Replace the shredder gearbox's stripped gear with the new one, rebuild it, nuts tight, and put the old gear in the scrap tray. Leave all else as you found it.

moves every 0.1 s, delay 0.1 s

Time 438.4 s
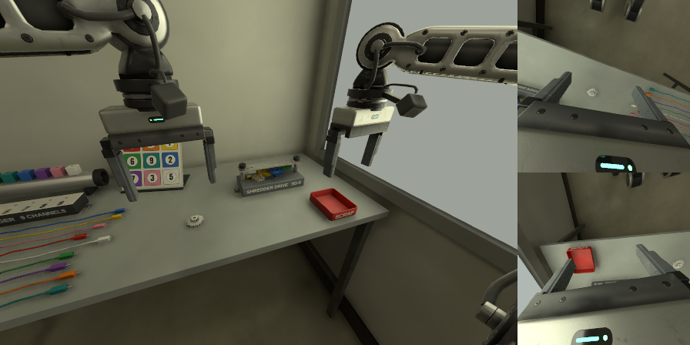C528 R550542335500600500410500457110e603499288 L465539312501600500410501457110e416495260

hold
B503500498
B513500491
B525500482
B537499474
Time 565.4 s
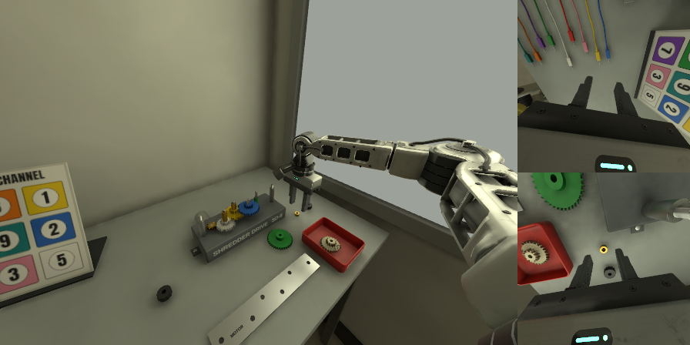C528 R534592366500600500440500580042e587533317 L379559266500600500477500597041e376516195

hold
hold
R500500500
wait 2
R500509500500500500486
R500518500
R500521500
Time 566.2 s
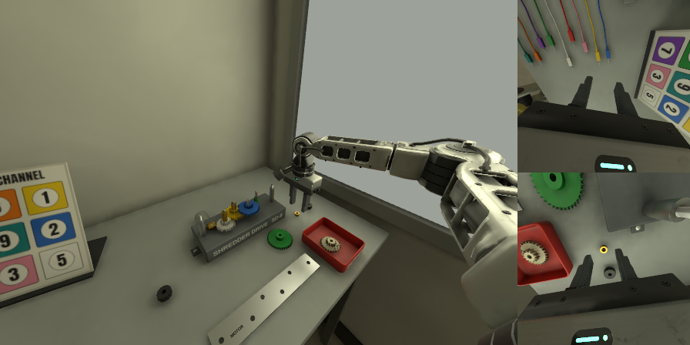C528 R534595366501600500440500580028e587535317 L379559266500600500477500597041e376516195

R500517500
R500510500
R500504500
R500501500
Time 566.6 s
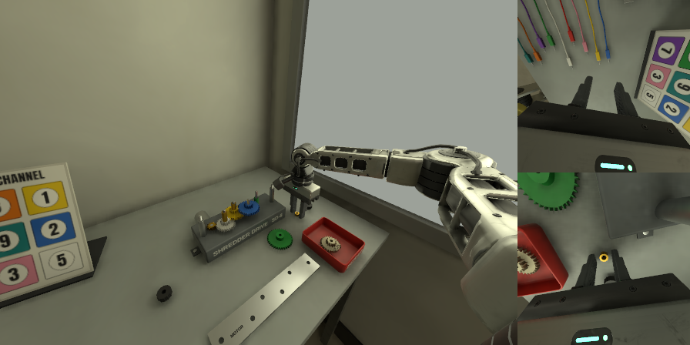C528 R534601366500600500440500580028e586536317 L379559266500600500477500597041e376516195

hold
hold
R500500500500500500472
hold
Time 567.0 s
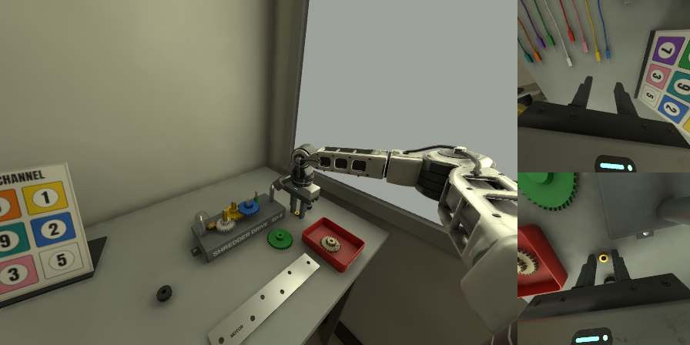C528 R534601366501600500440500580026e586536317 L379559266500600500477500597041e376516195

hold
hold
R500494500
R500485500
R496473499
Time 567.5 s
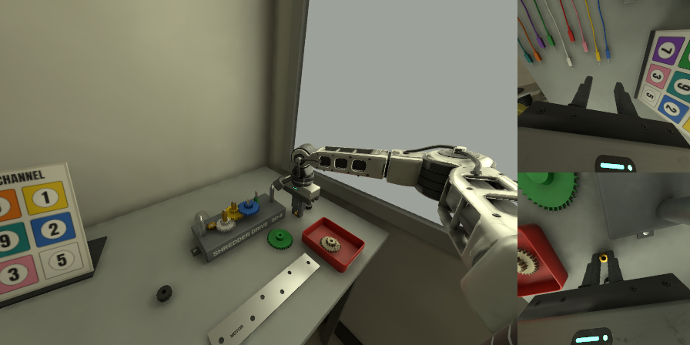C528 R534599366501600500440500580014e586535317 L379559266500600500477500597041e376516195

R489461497e494484503
R479455494
R469456492
R462462490
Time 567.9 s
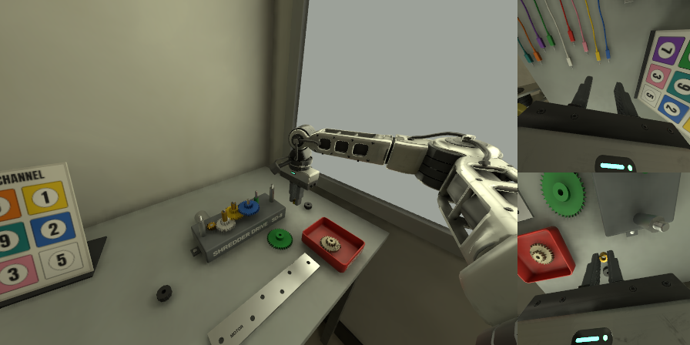C528 R527582364500600500440500580014e582528319 L379559266500600500477500597041e376516195

R457469489
R453481487
R449495486
R455503488
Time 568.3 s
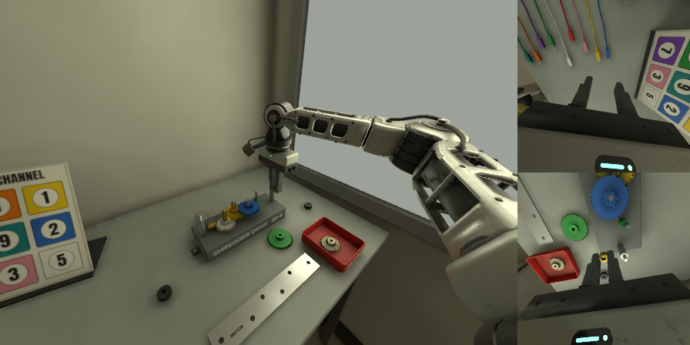C528 R508571359501600500440501580014e568524325 L379559266500600500477500597041e376516195

R467504491
R481502495
R491501498
hold
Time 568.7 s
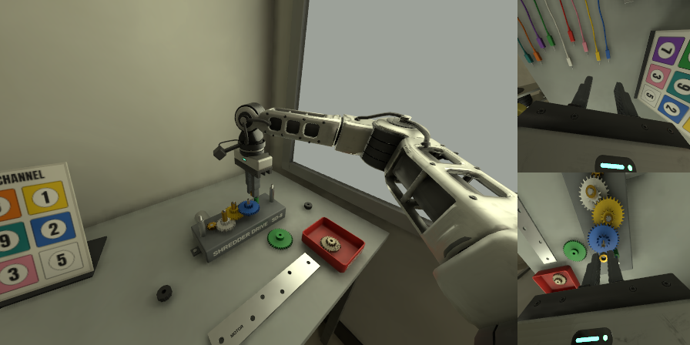C528 R495572356501600500440501580014e560524326 L379559266500600500477500597041e376516195

hold
R500501500
Re499496500
R500500500
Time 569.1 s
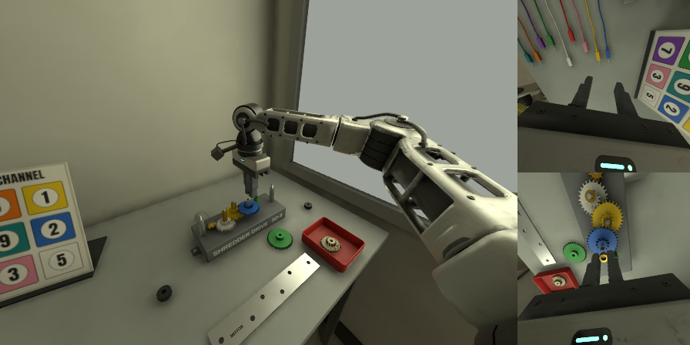C528 R495573356501600500440501580014e560524326 L379559266500600500477500597041e376516195

hold
hold
hold
R497503497
R494506495
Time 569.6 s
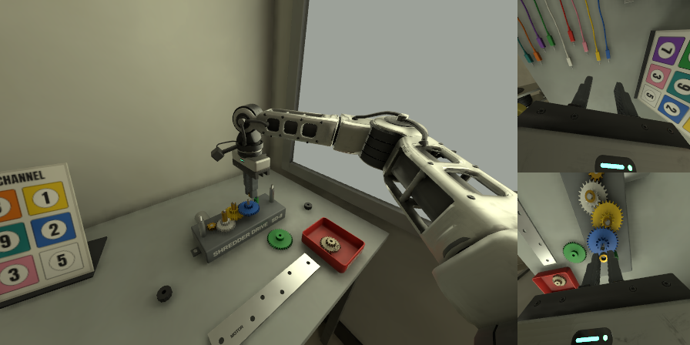C528 R494573355500600500440500580014e560524326 L379559266500600500477500597041e376516195

R495510496
R498511499
R500511500
R500510500
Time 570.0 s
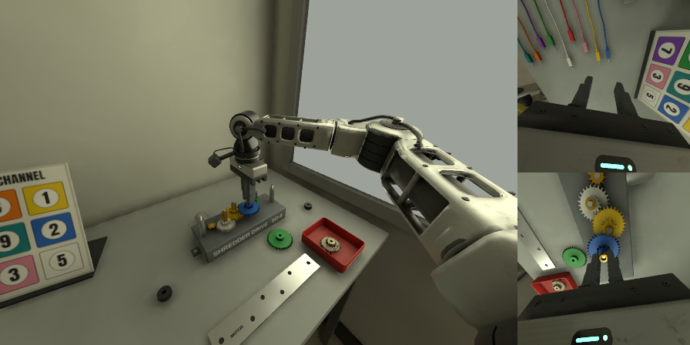C528 R493578354500600500440500580014e559526327 L379559266500600500477500597041e376516195

R500507500
hold
hold
R500500500500500500528
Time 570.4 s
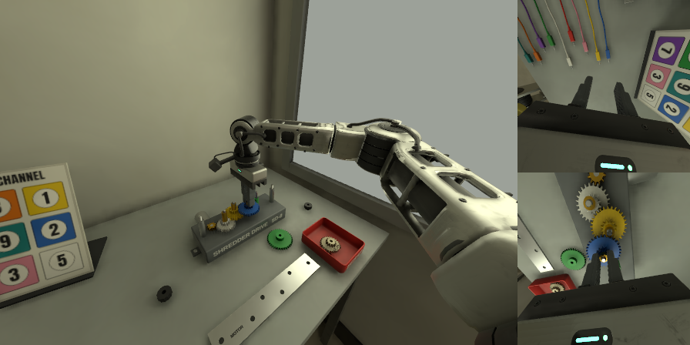C528 R493579354501600500440500580014e559527327 L379559266500600500477500597041e376516195

hold
hold
hold
R500498500
R500491500
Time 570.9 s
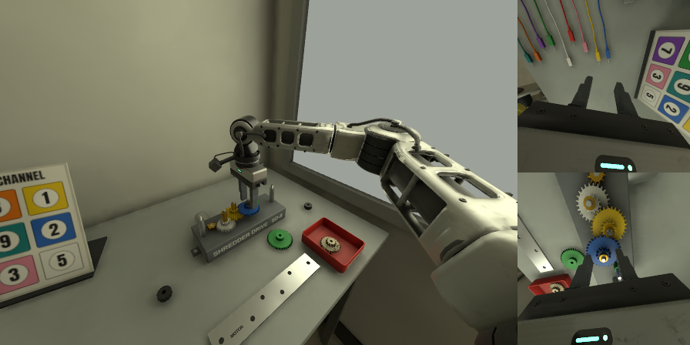C528 R493579354501600500440500580042e559526327 L379559266500600500477500597041e376516195

R502483499
R511483493
R523489486
R533505480
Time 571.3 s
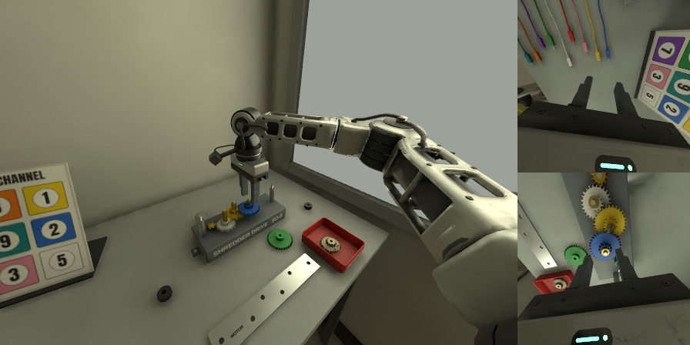C528 R496573352500600500440500580042e565524325 L379559266500600500477500597041e376516195

R537521478
R534534479
R528538482
R520532487
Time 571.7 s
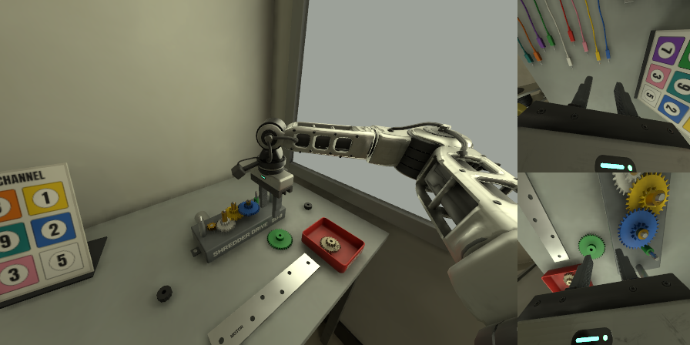C528 R511584343500600500440500580042e581530320 L379559266500600500477500597041e376516195

R513522492
R506512496
R502505499
R501501500
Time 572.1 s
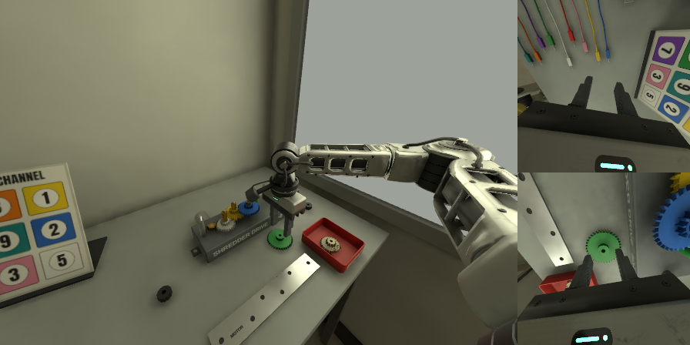C528 R516592340500600500440500580042e584533319 L379559266500600500477500597041e376516195

hold
hold
hold
hold
R500507500
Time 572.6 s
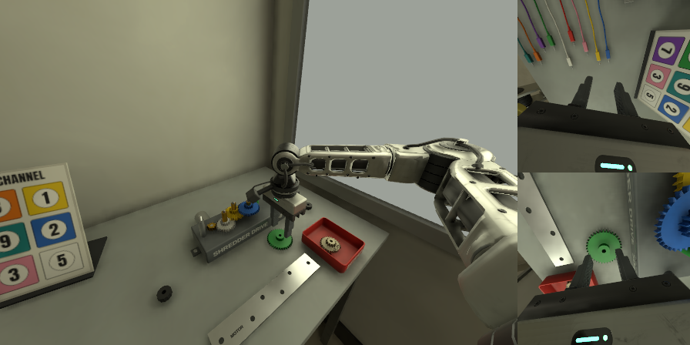C528 R516592340501600500440500580042e584533318 L379559266500600500477500597041e376516195

R500515500
R501517500
R500514500e500502500
R500509500e500498500
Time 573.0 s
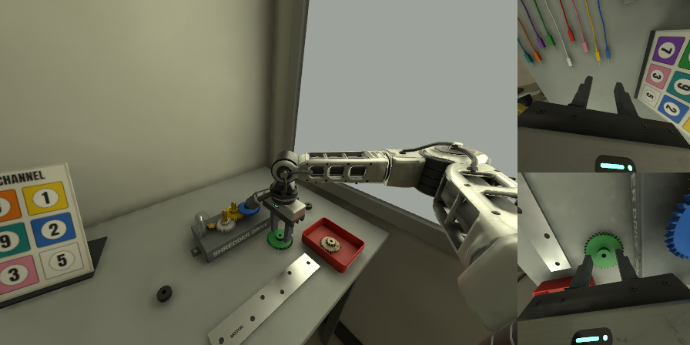C528 R516598340501600500440501580042e584535319 L379559266500600500477500597041e376516195

Re501500500
hold
hold
hold
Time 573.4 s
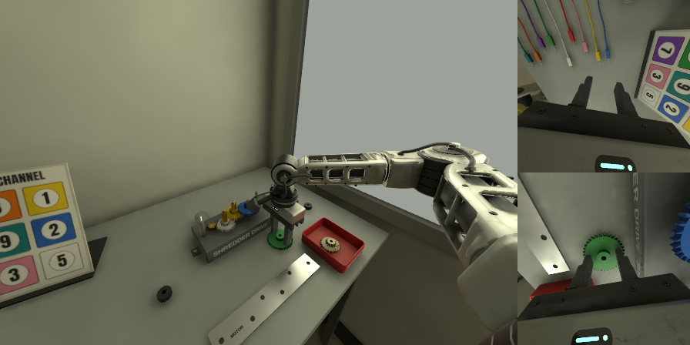C528 R516599340500600500440500580042e584535319 L379559266500600500477500597041e376516195

hold
R500500500500500500460
R500500500500500500460
R500500500500500500473
hold
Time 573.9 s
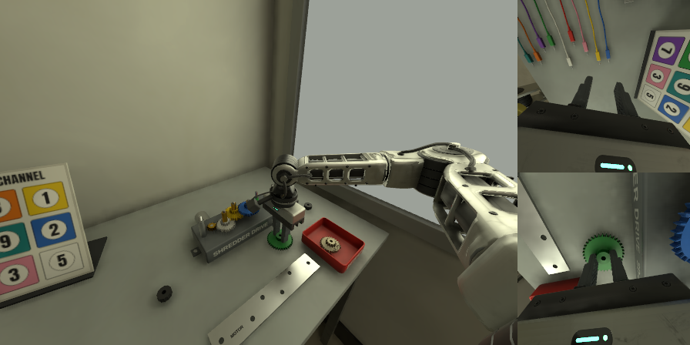C528 R516599340500600500440500580023e584535319 L379559266500600500477500597041e376516195

R500499500
R500493499
R500484500
R499472501
R497462504
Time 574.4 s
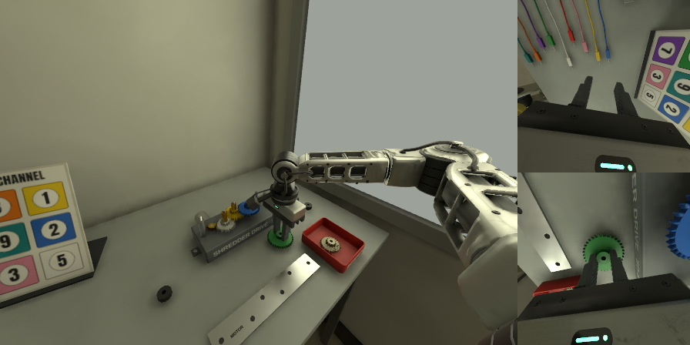C528 R516595340500600500440500580023e584533318 L379559266500600500477500597041e376516195

R492459512
R485461521
R480467528e474485510
R477473532e467485511
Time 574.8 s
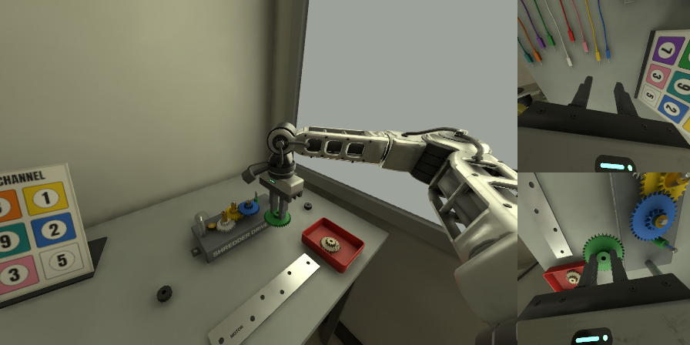C528 R511577346500600500440500580023e577526322 L379559266500600500477500597041e376516195

R475482535e463489511
R475491535
R481498527
R488501518
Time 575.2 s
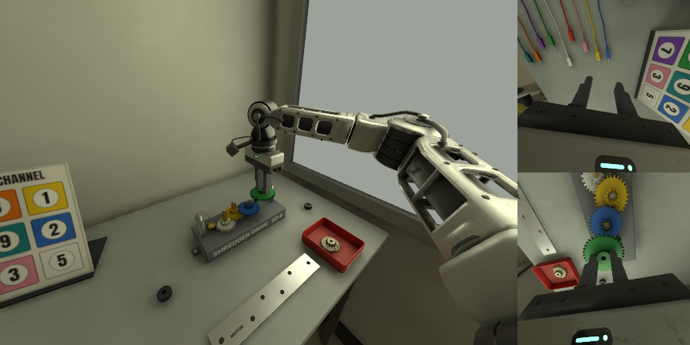C528 R501570361501600499440501580023e562523326 L379559266500600500477500597041e376516195

R494501510
R497501504
R499501501
hold
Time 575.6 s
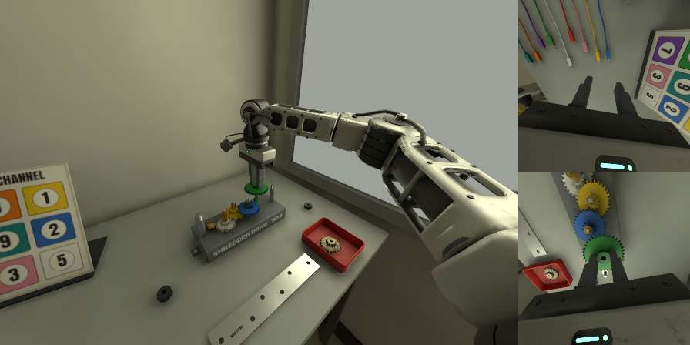C528 R499571365500600500440500580023e559524326 L379559266500600500477500597041e376516195

hold
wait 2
R500504500500501500500
R500509501500502500500
R501514501
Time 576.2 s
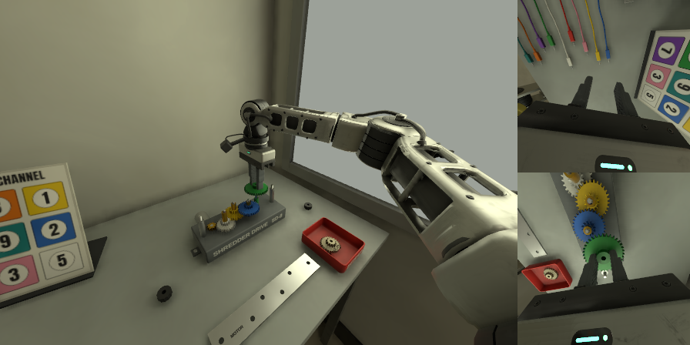C528 R499572365500600500441500581023e559524326 L379559266500600500477500597041e376516195

R500516500
R500515500
R500511500
R500506500
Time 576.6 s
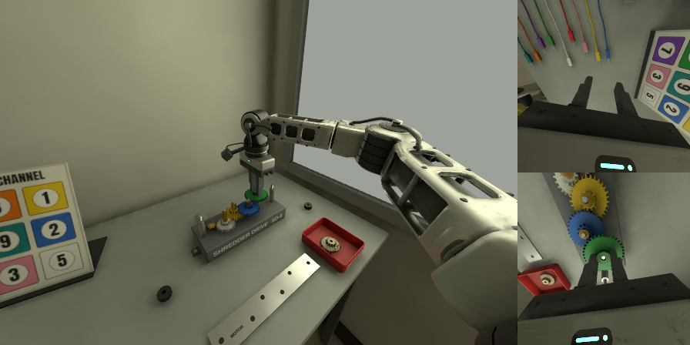C528 R499579365500600500442500581023e560527327 L379559266500600500477500597041e376516195

hold
hold
R500500500500500500539
hold
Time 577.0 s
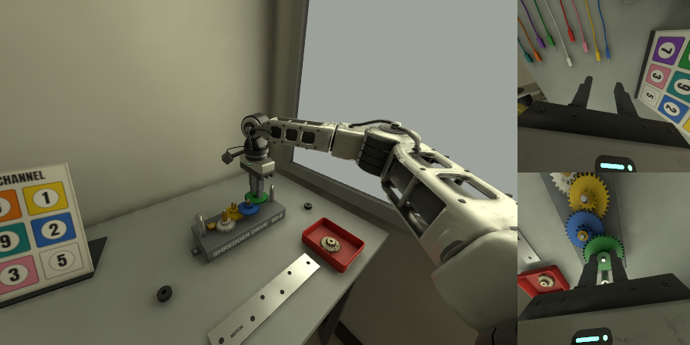C528 R499579365500600500442500581035e560527327 L379559266500600500477500597041e376516195

hold
hold
R500498500
R500492500
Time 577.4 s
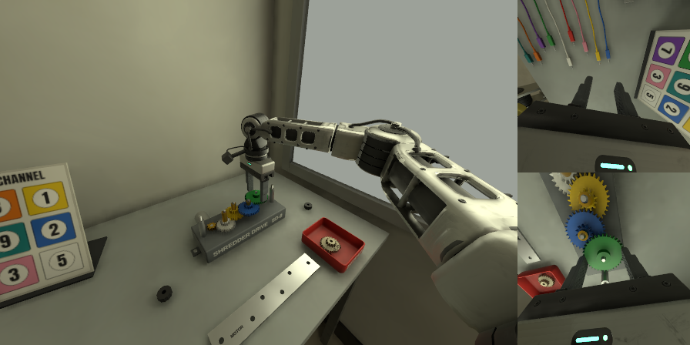C528 R499579365500600500442500581062e560527327 L379559266500600500477500597041e376516195

R500484498
R501482488
R504485476
R506493463
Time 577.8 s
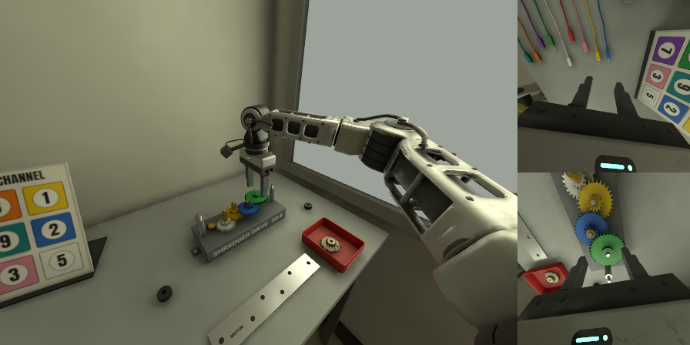C528 R499573360500600500442500581062e563524326 L379559266500600500477500597041e376516195

R507501454
R508509450499499500500
R508514450e520502494
R507519451
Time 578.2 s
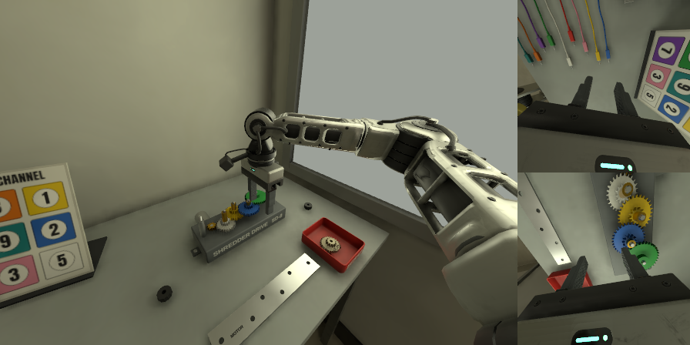C528 R502575339500600500441500581062e573525323 L379559266500600500477500597041e376516195

R507521452
R507523453
R507523454
R507522454499499500500
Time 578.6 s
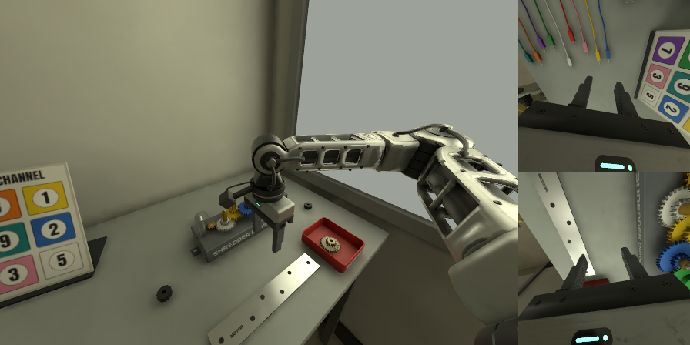C528 R505585318500600500441500581062e577528322 L379559266500600500477500597041e376516195

R506520456e500506501
R505515467e496503501
R503510479
R501505489
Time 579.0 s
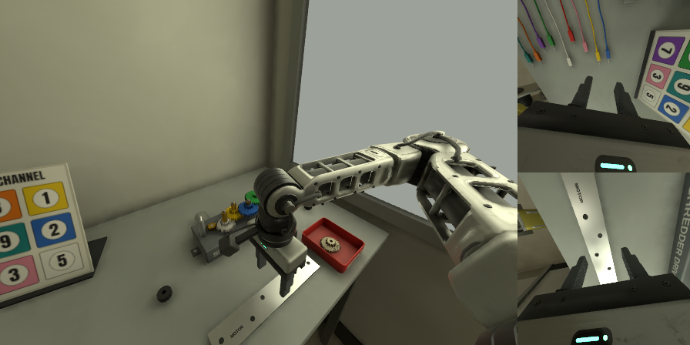C528 R507592303500600500440500580062e577530322 L379559266500600500477500597041e376516195

R500502495
hold
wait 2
R500500500
hold
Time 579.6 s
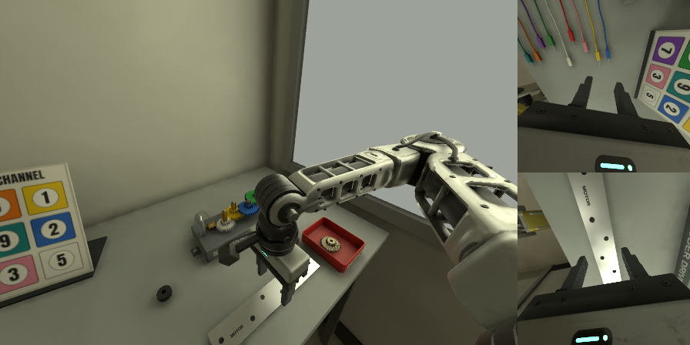C528 R507592302500600499440501580062e576531322 L379559266500600500477500597041e376516195

hold
R500510500
R500519500
R501521500
R500517500
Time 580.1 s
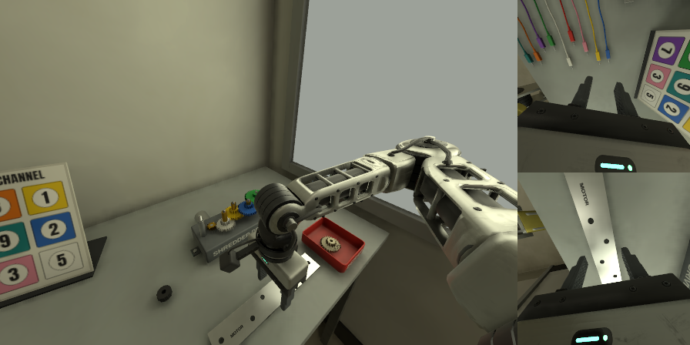C528 R507599302500600499440501580062e576534323 L379559266500600500477500597041e376516195

R500510500
R500504500
R500501500
hold
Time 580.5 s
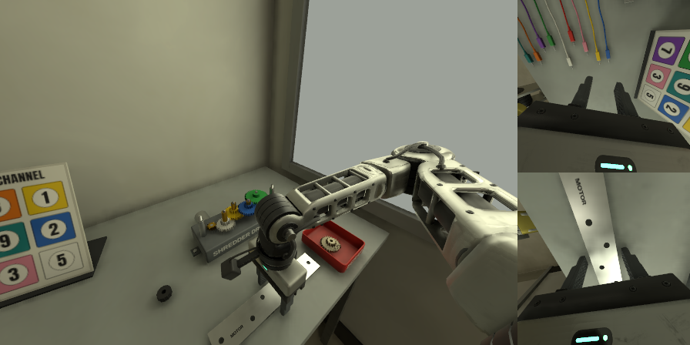C528 R507601302500600499440501580062e575536323 L379559266500600500477500597041e376516195

hold
R500500500500500500460
R500500500500500500460
R500500500500500500460
R500500500500500500490
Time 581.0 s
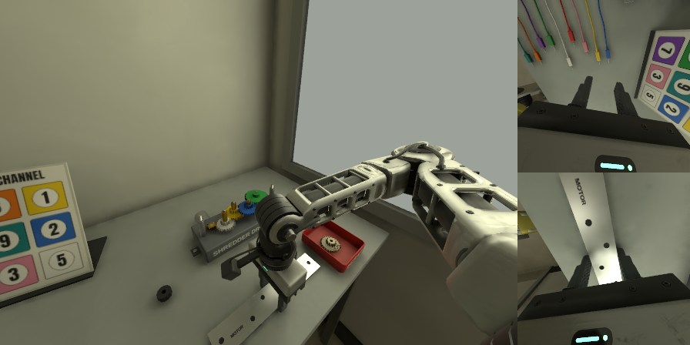C528 R507601302500600499440501580048e576536323 L379559266500600500477500597041e376516195

R500498500500500500490
R500491500500500500490
R499481501
R497470508
R493464518
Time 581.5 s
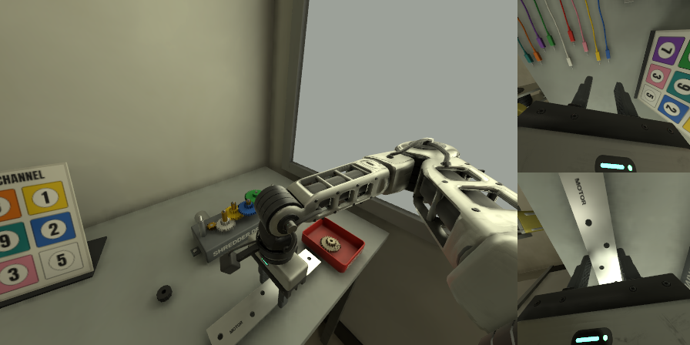C528 R507594303500600499440500580048e576532322 L379559266500600500477500597041e376516195

R487467531e496483501
R483474542e490485502
R481478547
R481478547
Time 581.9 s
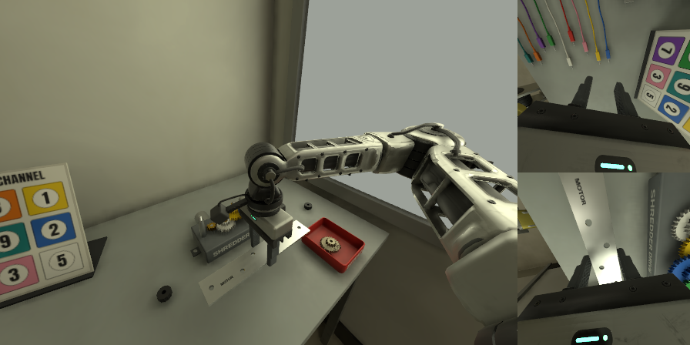C528 R500581320500600499440501580048e572526323 L379559266500600500477500597041e376516195

R481477546
R481479546
R480483548
R481487546
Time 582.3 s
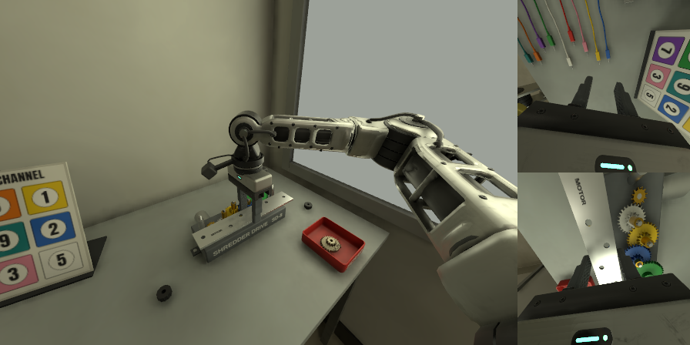C528 R492572341500600499440501580048e562523326 L379559266500600500477500597041e376515195

R485493536
R490498525
R495500514
R498500505
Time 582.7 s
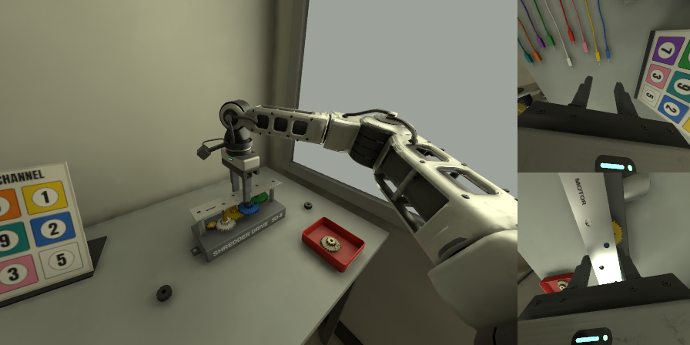C528 R488570352500600499440501580048e555523327 L379559266500600500477500597041e376515195

hold
R500500500
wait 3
R500503501
R500507501
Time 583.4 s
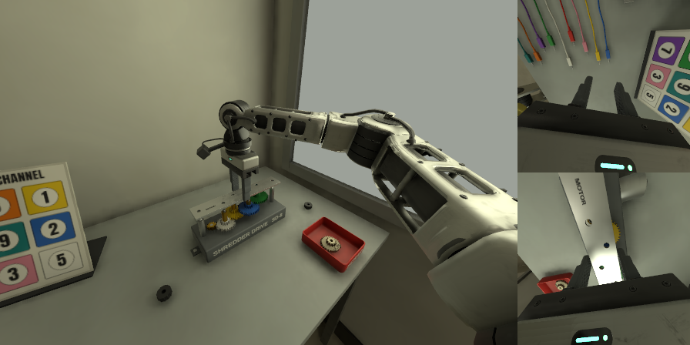C528 R487571353500600499440501580048e554523327 L379559266500600500477500597041e376515195

R500510500
R500509500e501500500
R500508500
R500506500
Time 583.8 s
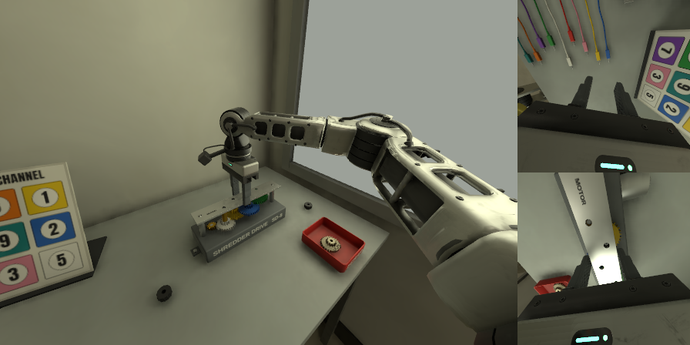C528 R487575353500600499440501580048e554524327 L379559266500600500477500597041e376516195

R500504500
R500501500
hold
hold
R500500500500500500515
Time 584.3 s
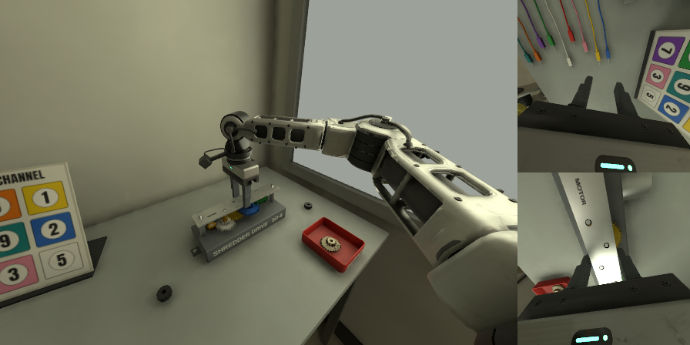C528 R487577353500600499440501580048e554525327 L379559266500600500477500597041e376516195

hold
hold
hold
R500499500 L501500501
R501492500500499500500 L506503503
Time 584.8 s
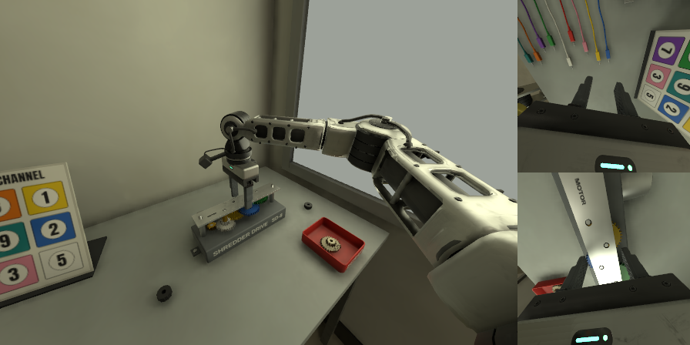C528 R488577353500600499440501580063e554525327 L379559266500600500477500597041e376515195

R505485502500498500500 L514507507
R518486507500493500500 L525512514
R533491512500487500500 L535516519
R543495517500484500500 L540518522
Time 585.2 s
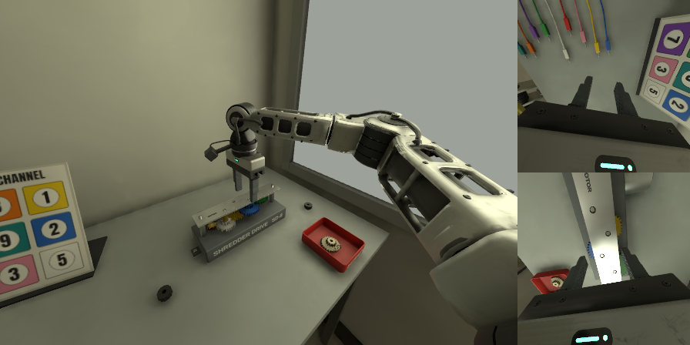C528 R495571356500600500432500573063e560523326 L390564271500600499477501597041e377513201

R547497518500482500500 L541519522
R548499519500481500500 L541520522
R549501519500480500500 L542519522
R549503519500481500500 L542519523501501500500
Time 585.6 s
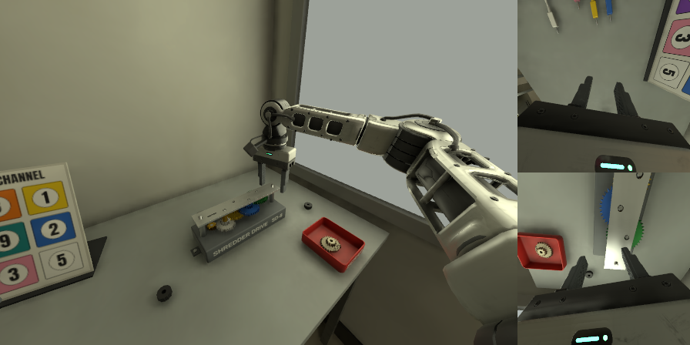C528 R516571364500600500414500551063e575525322 L408573281500600499477501597041e379508216

R547507518500481499500 L541519522
R542519517500483499500 L540519522
R537530515500485500500e518509492 L540519523
R534536513500487500500 L541520523500500499500
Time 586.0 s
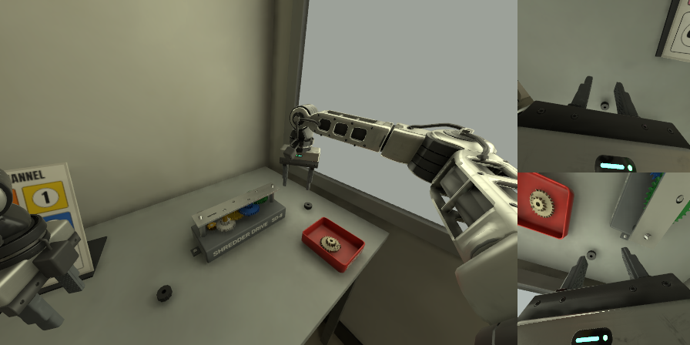C528 R535578371500600500404500528063e584529318 L426581291499600499478500597041e385507235

R529537511500488500500 L541519522
R521529508500491500500 L540519521
R514519505501494500500 L538518521
R507509503 L529513516
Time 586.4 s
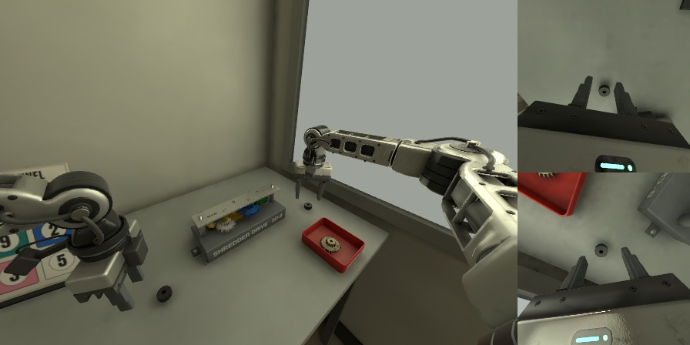C528 R545591374500600500401500514063e588534316 L444590300500600499477501597041e396509253

R502504501 L518508510
L508504505
R500500500 L503502502
hold
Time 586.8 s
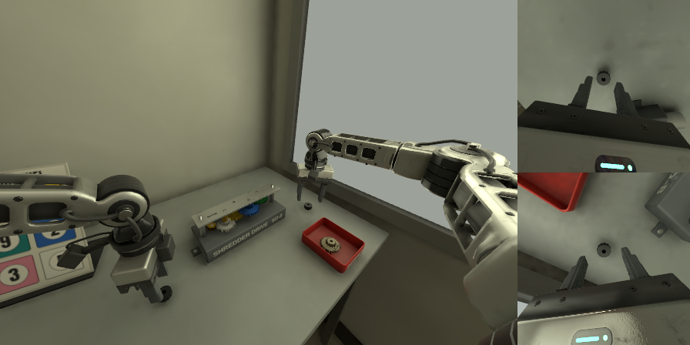C528 R546592375500600500401500513063e588534316 L449592303500600499477501597041e400511258

L501500500500501500500
hold
L500500500
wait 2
R500509500500500500478 L500509500
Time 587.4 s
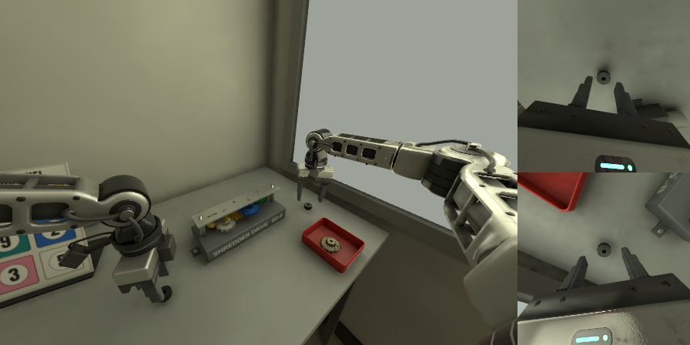C528 R546592375500600500401500513063e588534316 L449592303500600499478501598041e400511258

R500518500 L500518500
R500521500 L500521500
R499517500 L500517500
R500510500 L500510499
